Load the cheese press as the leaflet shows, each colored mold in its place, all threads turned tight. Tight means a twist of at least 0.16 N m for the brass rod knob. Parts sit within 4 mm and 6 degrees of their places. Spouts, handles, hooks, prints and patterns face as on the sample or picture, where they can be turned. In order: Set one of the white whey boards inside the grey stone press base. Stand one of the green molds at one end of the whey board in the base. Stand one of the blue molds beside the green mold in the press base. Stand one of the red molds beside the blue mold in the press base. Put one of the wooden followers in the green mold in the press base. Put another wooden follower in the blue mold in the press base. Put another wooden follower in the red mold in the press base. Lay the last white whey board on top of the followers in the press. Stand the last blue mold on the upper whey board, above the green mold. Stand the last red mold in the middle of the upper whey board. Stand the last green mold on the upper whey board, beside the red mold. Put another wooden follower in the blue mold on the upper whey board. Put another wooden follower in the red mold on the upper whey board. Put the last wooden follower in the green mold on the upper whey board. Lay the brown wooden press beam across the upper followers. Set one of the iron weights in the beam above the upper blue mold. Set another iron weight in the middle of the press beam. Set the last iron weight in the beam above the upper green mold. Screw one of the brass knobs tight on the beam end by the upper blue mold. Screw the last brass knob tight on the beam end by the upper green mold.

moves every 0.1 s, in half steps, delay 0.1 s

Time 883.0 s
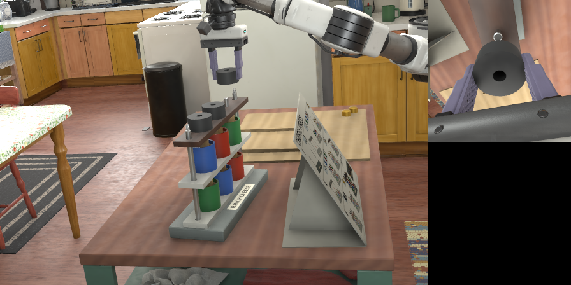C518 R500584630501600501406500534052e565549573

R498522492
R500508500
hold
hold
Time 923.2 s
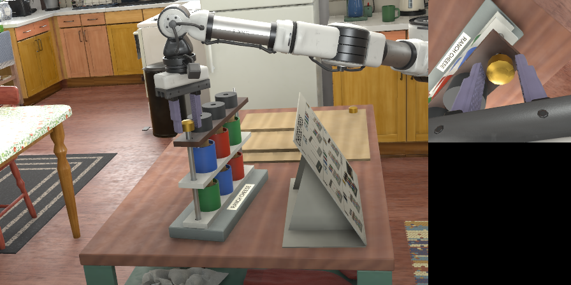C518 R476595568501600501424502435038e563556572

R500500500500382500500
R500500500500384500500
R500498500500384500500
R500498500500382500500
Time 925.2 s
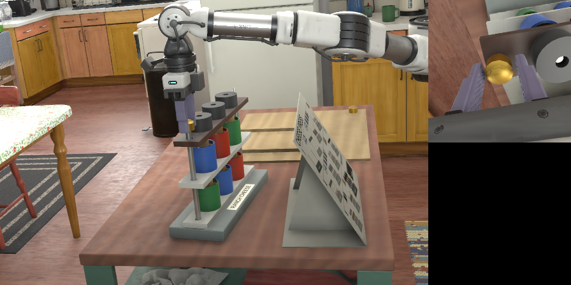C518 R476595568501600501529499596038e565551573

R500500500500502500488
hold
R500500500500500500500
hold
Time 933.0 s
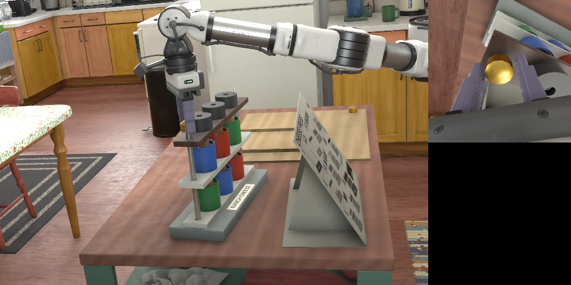C518 R476595568501600501464500593038e563558572

R500500500502388499500
R500500500502384499500
R500500500500384500500
R500500500500384500500
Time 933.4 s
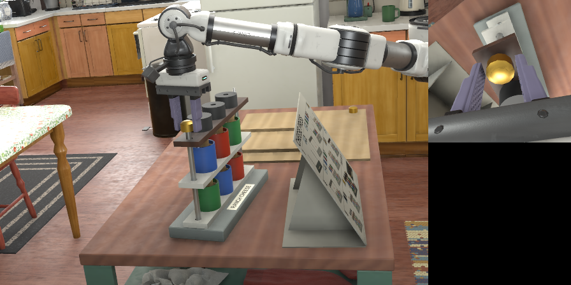C518 R476595568501600501410500543038e564558571

R500500500500382500500
R500500500500382500500
R498500501500382500500
R498500501500384500500
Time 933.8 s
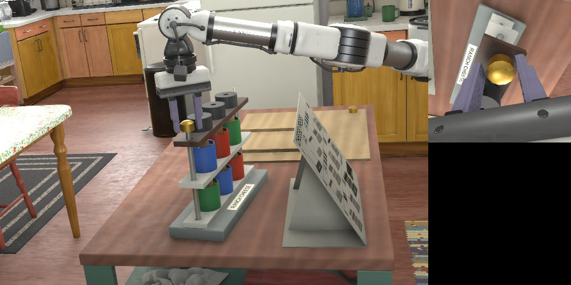C518 R476595568501600501407501464038e564557571

R500500500500384500500
R500500500500382500500
R500500500500382500500
R500498500500382500500
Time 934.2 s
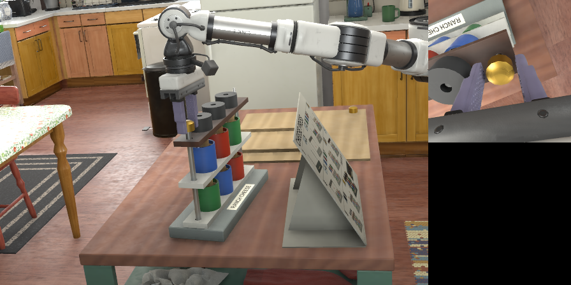C518 R476595568501600501463501407038e564556572

R500498500500384500500
R500500500500384500500
R500500500500382500500
R500500500500382500500
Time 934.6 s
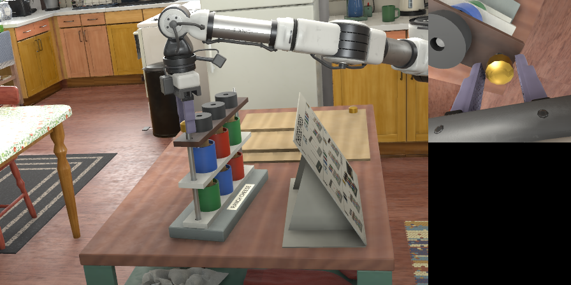C518 R476595568501600501541500409038e564555572

R500500500500382500500
R500500500500384500500
R500500500500384500500
R500500500500382500500
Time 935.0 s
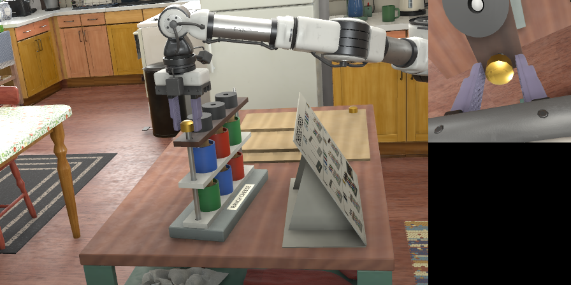C518 R476595568501600501594499467038e564554572

R500500500500382500500
R500500500500382500500
R500500500500384500500
R500500500500384500500
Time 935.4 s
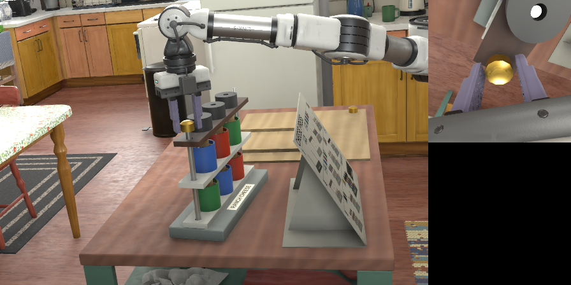C518 R476595568501600501588499547038e565553572

R500500500500390500500
R500498500500404500500
R500498500500430500500
R500500500500464500500
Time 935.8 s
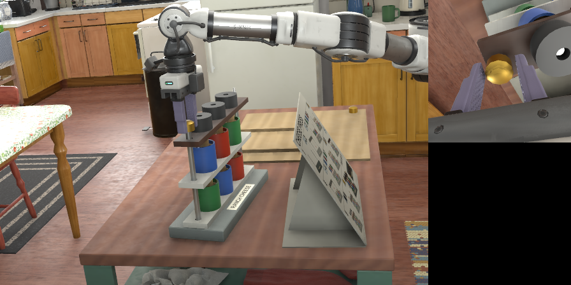C518 R476595568501600501536499593038e565552573

hold
hold
R500500500500500500488
hold
hold
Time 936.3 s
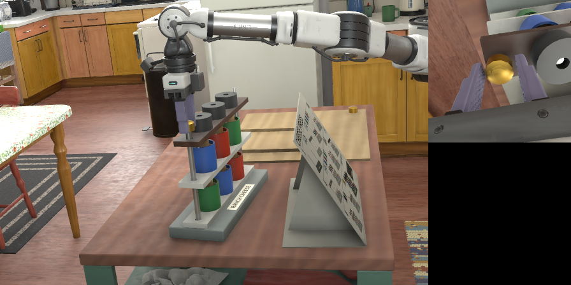C518 R476595568501600501527499596038e565551573

hold
hold
hold
R500500500502504499500
R500500500502528499500
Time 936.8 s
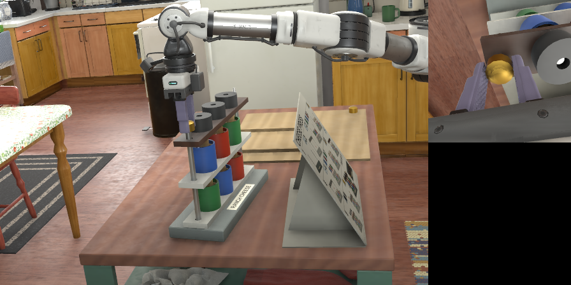C518 R476595568501600500527499596031e565551573

R501500502500556500500
R501500502500586500500
R501500502500604500500
R500500500500614500500
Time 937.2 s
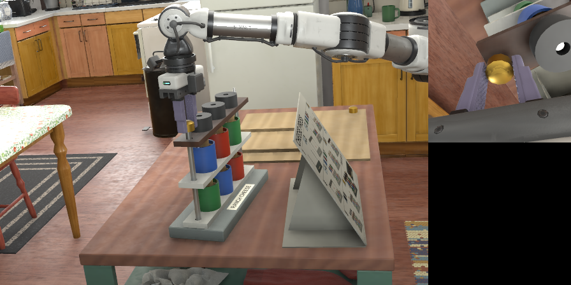C518 R476595568501600501558499582031e565552573

R500500500500614500500
R500500500500460500500
hold
hold
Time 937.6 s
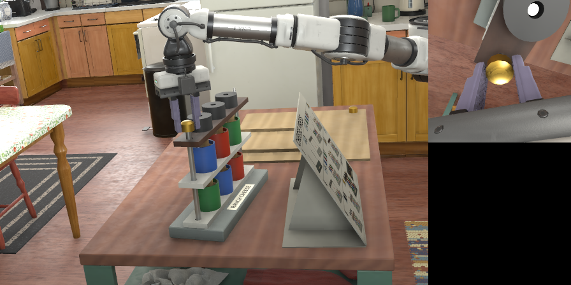C518 R476595568501600501591499541031e564553573

hold
hold
R500500500500518500500
R500500500500538500500
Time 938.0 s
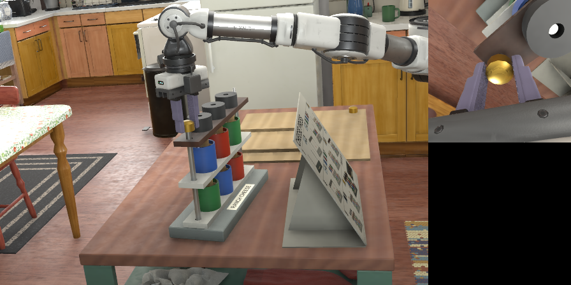C518 R476595568501600501574499568031e564552573

R500500500498548501500
R500500500498546501500
R500500500500542500500
R500500500500538500500
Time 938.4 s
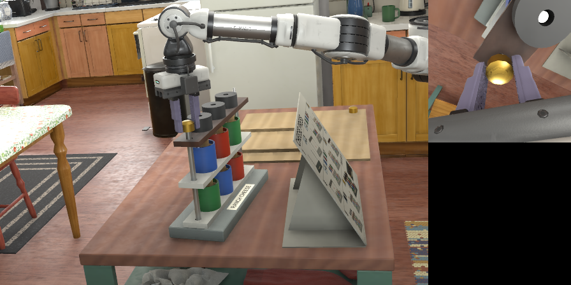C518 R476595568501600501589499545031e564553573

R500500500498536501500
R500500500498534501500
R500500500500532500500
R500500500500530500500
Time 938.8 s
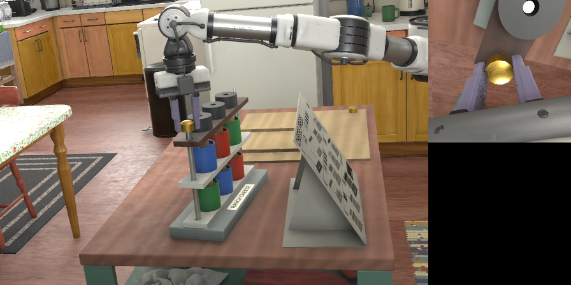C518 R476595568501600500597499523031e564553573

R500500500500520500500
hold
hold
R501500502500506500518
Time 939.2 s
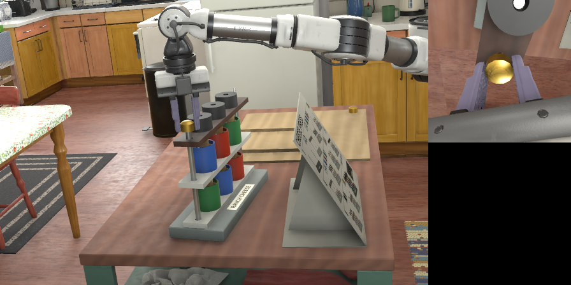C518 R476595567501600500599499512030e564553572

hold
hold
hold
hold
hold
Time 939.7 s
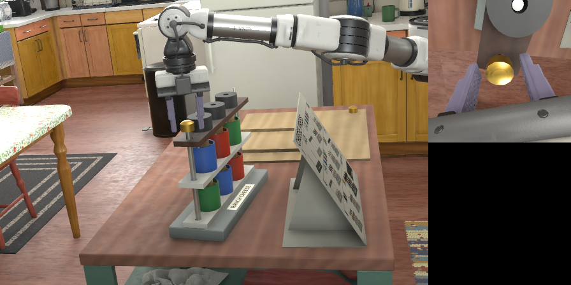C518 R476595568501600500599499510048e564553572

R500498500
R500490500
R501476502
R507454511
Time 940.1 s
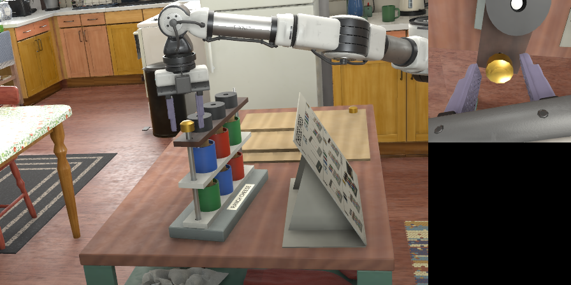C518 R476594568501600500600499510048e564553573

R516438522
R534436549500502500500
R550448576500504500500
R562468599500508500500
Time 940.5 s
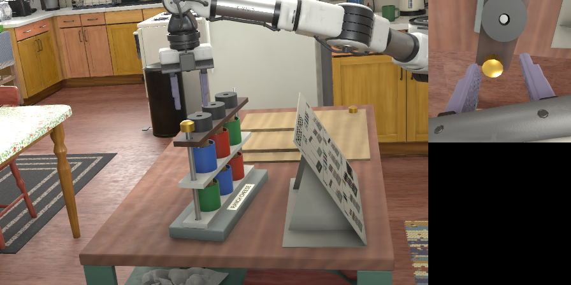C518 R481582574501600500600499509048e567547573

R572484611500510500500
R575502616501514498500
R578512618501518498500e529498476
R575520616501520498500e515516477
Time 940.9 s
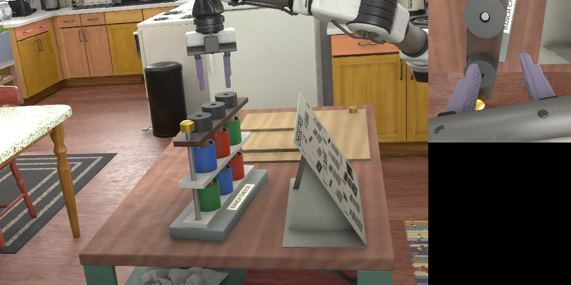C518 R495580596501600500600499501048e577540567

R575522616500524500500e506516484
R575526616502526499500
R575528616501528498500
R575530616501528498500e482510509
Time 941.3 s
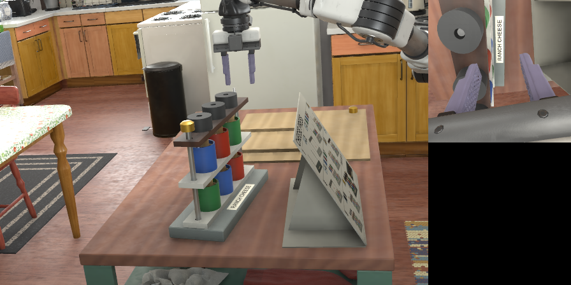C518 R511584619500600500599500484048e579542564

R575530616499528498500e462530514
R575530616502528499500e458528522
R575530616501528498500e459514532
R575528614501528498500e458498544
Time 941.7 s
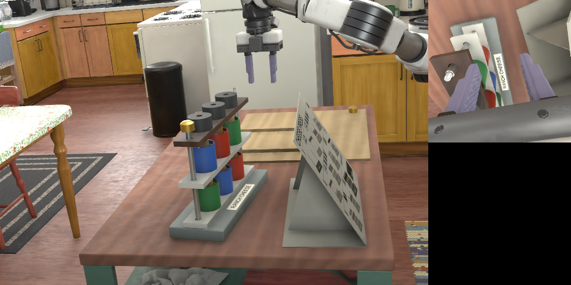C518 R526590642501600499594499465048e574546567

R575528616500528500500e454496554
R573528615500528500500
R575528614502528499500e441518572
R575528614501528498500e433530582
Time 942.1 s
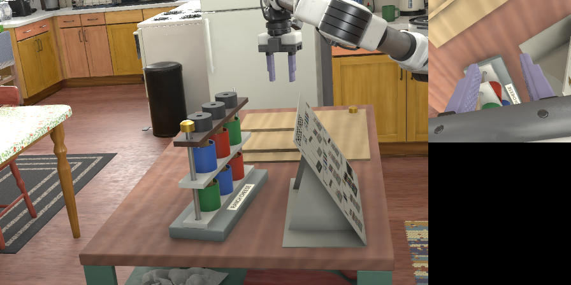C518 R541595665501600498585499448048e565545577

R575530614501528498500e438524593
R575528614500528500500e452504604
R575526614500528500500e460498612
R575526614500528500500e466498619
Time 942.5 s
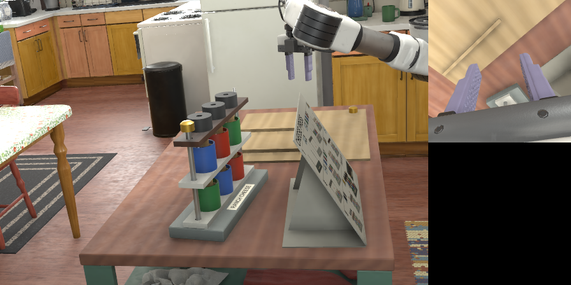C518 R556601687501600498573498432048e553548596

R575528614502528499500e473502623
R575528614502528499500e483506627
R576528614502528499500e492510631
R575528614502526499500
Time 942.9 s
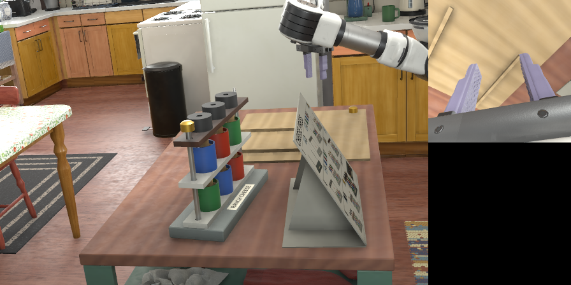C518 R571606710501600498559498419048e547548621

R574528613502524499500
R574528613500522500500
R574530613500518500500
R574534613502514499500
